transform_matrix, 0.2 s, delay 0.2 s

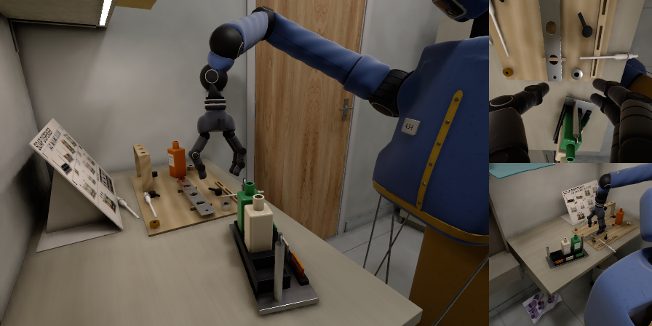R 698 -142 136, -1 12 -99, -96 -26 -2, 77, tips 0 -50 176, 15 49 178, -15 49 178. Base. Camera 752 592 401, -17 -93 -31, -98 18 0
matrix: 0.265 -0.964 -0.011 0.698 -0.957 -0.265 0.120 -0.142 -0.119 -0.021 -0.993 0.136; gripper: 0.077; thumb: 0.000 -0.050 0.176; index: 0.015 0.049 0.178; middle: -0.015 0.049 0.178
base: 0.000 0.000 0.000

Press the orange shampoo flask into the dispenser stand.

matrix: 0.406 -0.914 0.000 0.740 -0.912 -0.405 0.064 -0.246 -0.058 -0.026 -0.998 0.117; gripper: 0.078; index: 0.015 0.050 0.178; middle: -0.015 0.050 0.178
